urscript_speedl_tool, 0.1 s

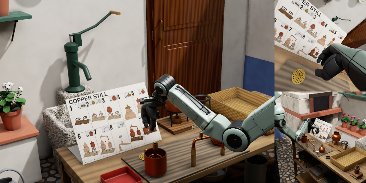R 34 720 1520, 0 100 1, -34 -1 94, 23, tips 20 36 148, 31 77 149, 8 78 149, -13 48 79. Base. Camera 1706, -1 34 94, 100 3 0

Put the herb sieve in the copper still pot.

speedl(in_tool([0.105, -0.088, 0.143, -0.07, -0.02, -0.37]), a=5)
rq_move(194)
set_thumb([0.000, 0.000, 0.000])
set_index([0.000, 0.000, 0.000])
set_middle([0.000, 0.000, 0.000])
set_ring([0.000, 0.000, 0.000])
set_base([0.000, 0.000, 0.00])
